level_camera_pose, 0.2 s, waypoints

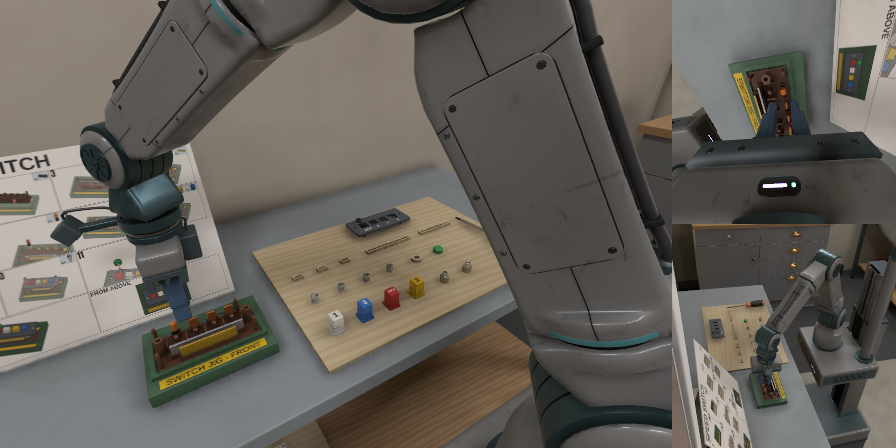R -231 338 379, 0 100 1, -42 0 91, 19. Camera 1270, -2 49 87, 100 4 0
R442585345500600501458500591019

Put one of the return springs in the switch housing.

R463584354500600500487500599024
